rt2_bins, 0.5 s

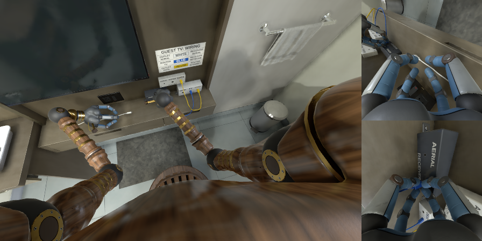R 710 -43 53, 63 -2 -78, 55 -70 46, 13, tips 0 -20 177, 13 0 174, 0 12 174, -22 1 178. L 630 304 68, 18 -69 -71, -81 30 -50, 32, tips 0 26 179, 25 0 178, 0 -26 179, -26 0 179. Base. Camera 96 -15 870, 44 -12 -89, -26 -97 0

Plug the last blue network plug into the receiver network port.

0 128 129 127 129 104 121 255 128 145 115 105 128 109 128 105 109 153 128 106 128 128 128 128 128 128 212 128 128 128 128 128 128 128 128 128 128 128 128 128 128 128
